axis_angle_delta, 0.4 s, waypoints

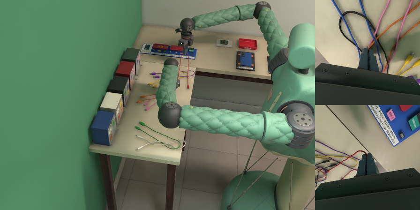R 629 -580 95, 0 0 -100, -47 -88 0, 2. L 683 -250 19, 0 -1 -100, 84 -55 1, 3. Base. Camera 519 1299 1366, 11 -72 -68, -99 -16 1

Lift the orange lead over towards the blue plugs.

right position: 0.0 0.0 0.0; gripper: 0.0
left position: -0.3 5.4 0.0; rotation: 0.79 0.61 0.00 0.2; gripper: 0.0
base: 0.0 0.0 0.0
